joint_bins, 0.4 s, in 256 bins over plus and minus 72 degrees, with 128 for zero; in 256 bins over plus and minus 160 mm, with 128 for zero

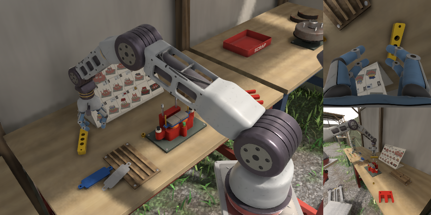R joints 39 66 62 0 52 -52, 757 -455 916, 0 0 -100, 98 22 0, 48, tips 18 -35 147, 18 29 146, -18 29 147, -18 -29 146. Torso joints 548. Base. Camera 420 529 1752, 4 -79 -61, -100 -1 -5

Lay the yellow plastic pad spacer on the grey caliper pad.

123 149 94 127 141 141 90 128 128 128 128 136 130 128 136 130 128 121 130 128 128 128 128
